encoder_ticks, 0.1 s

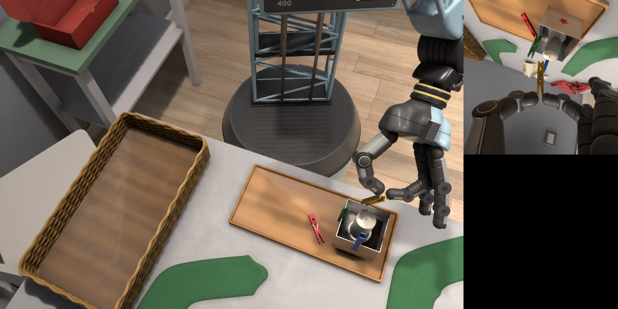R joints 12 34 43 128 -109 59 30, 705 105 211, 69 -36 -63, 24 93 -27, 5, tips 0 -16 158, 30 98 175, 0 12 160, -30 98 175. Torso joints 513. Camera 1000 -106 889, -49 -9 -87, -3 100 -9
2189,2433,2542,3507,812,2723,2385,5,0,-16,158,30,98,175,0,12,160,-30,98,175,513

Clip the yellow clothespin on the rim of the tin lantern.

2171,2475,2536,3519,692,2784,2583,0,0,-12,156,30,96,176,0,6,157,-30,97,175,512
